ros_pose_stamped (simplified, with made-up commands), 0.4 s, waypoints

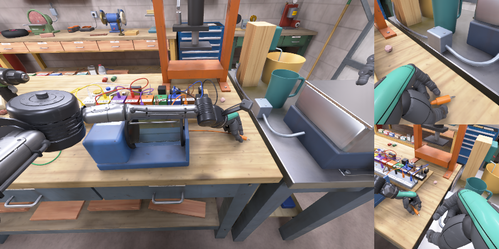R 432 -301 283, -14 46 -88, 96 29 0, 10, tips 15 29 124, 15 64 126, 6 44 75, -10 40 66, -21 39 60. L 542 -135 14, -11 -52 -85, -97 24 -2, 11, tips 17 -28 124, 15 -65 125, 6 -43 74, -10 -40 66, -21 -39 60. Base. Head 7 34. Camera 139 11 408, 75 10 -66, 12 -99 -1
right_pose: {position: {x: 0.4321, y: -0.3013, z: 0.2829}, orientation: {x: -0.576, y: -0.780, z: -0.149, w: 0.197}}
right_gripper: {position: 0.0102}
right_thumb: {thumb_x: 0.0152, thumb_y: 0.0288, thumb_z: 0.1244}
right_index: {index_x: 0.0150, index_y: 0.0644, index_z: 0.1256}
right_middle: {middle_x: 0.0065, middle_y: 0.0436, middle_z: 0.0745}
right_ring: {ring_x: -0.0098, ring_y: 0.0403, ring_z: 0.0663}
right_little: {little_x: -0.0214, little_y: 0.0392, little_z: 0.0600}
left_pose: {position: {x: 0.5425, y: -0.1349, z: 0.0139}, orientation: {x: 0.590, y: -0.758, z: 0.178, w: 0.213}}
left_gripper: {position: 0.0110}
left_thumb: {thumb_x: 0.0169, thumb_y: -0.0281, thumb_z: 0.1240}
left_index: {index_x: 0.0152, index_y: -0.0647, index_z: 0.1252}
left_middle: {middle_x: 0.0064, middle_y: -0.0434, middle_z: 0.0745}
left_ring: {ring_x: -0.0100, ring_y: -0.0399, ring_z: 0.0660}
left_little: {little_x: -0.0213, little_y: -0.0391, little_z: 0.0596}
base: {forward: 0.0000, left: 0.0000, turn_left: 0.000}
head: {pan: 0.118, tilt: 0.599}

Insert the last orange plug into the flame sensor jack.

right_pose: {position: {x: 0.4331, y: -0.3019, z: 0.2826}, orientation: {x: -0.575, y: -0.780, z: -0.149, w: 0.197}}
right_gripper: {position: 0.0104}
right_thumb: {thumb_x: 0.0152, thumb_y: 0.0287, thumb_z: 0.1244}
right_index: {index_x: 0.0146, index_y: 0.0648, index_z: 0.1256}
right_middle: {middle_x: 0.0064, middle_y: 0.0435, middle_z: 0.0746}
right_ring: {ring_x: -0.0099, ring_y: 0.0403, ring_z: 0.0665}
right_little: {little_x: -0.0213, little_y: 0.0394, little_z: 0.0596}
left_pose: {position: {x: 0.5418, y: -0.1361, z: 0.0086}, orientation: {x: 0.591, y: -0.758, z: 0.177, w: 0.212}}
left_gripper: {position: 0.0031}
left_thumb: {thumb_x: 0.0152, thumb_y: -0.0336, thumb_z: 0.1244}
left_index: {index_x: 0.0163, index_y: -0.0583, index_z: 0.1253}
left_middle: {middle_x: 0.0063, middle_y: -0.0433, middle_z: 0.0738}
left_ring: {ring_x: -0.0101, ring_y: -0.0399, ring_z: 0.0657}
left_little: {little_x: -0.0210, little_y: -0.0390, little_z: 0.0596}
head: {pan: 0.116, tilt: 0.599}
